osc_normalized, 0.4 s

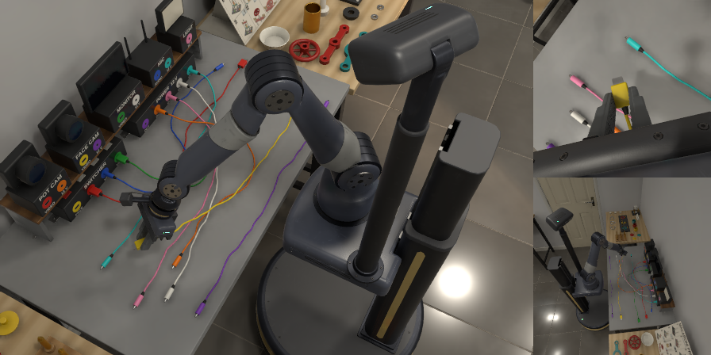R 441 356 101, 29 40 -87, 80 -59 0, 20. Base. Camera -123 783 1320, 26 -50 -83, -88 -47 0

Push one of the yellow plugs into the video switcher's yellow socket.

[0.347, -0.062, -0.029, 0.007, -0.004, -0.451, 1.00, 0.000, 0.000, 0.000]
